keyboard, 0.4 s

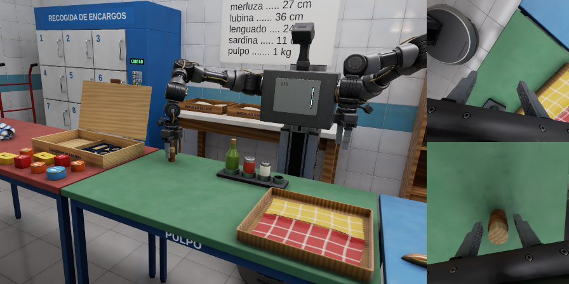R -176 427 1326, 0 100 0, 46 0 89, 55. L 501 284 1093, -1 100 0, -10 0 -99, 72. Base. Camera 466, 1 26 96, 100 -4 0

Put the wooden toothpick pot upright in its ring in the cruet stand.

R> x37
